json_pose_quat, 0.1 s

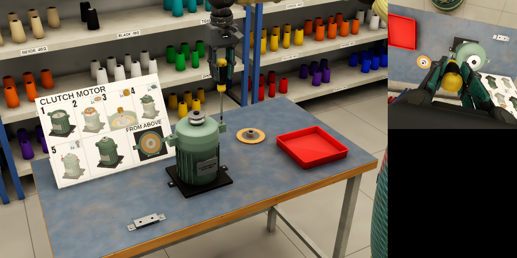R 728 -87 364, 0 0 -100, 50 87 0, 31. Base. Camera -16 837 882, 59 -63 -52, -74 -67 -3
{"arm": {"position": [0.728, -0.087, 0.364], "rotation": [0.000, -0.259, -0.966, 0.002], "gripper": 0.031}, "base": [0.000, 0.000, 0.000]}

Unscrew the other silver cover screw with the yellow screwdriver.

{"arm": {"position": [0.729, -0.085, 0.364], "rotation": [0.001, -0.469, -0.883, 0.001], "gripper": 0.000}}
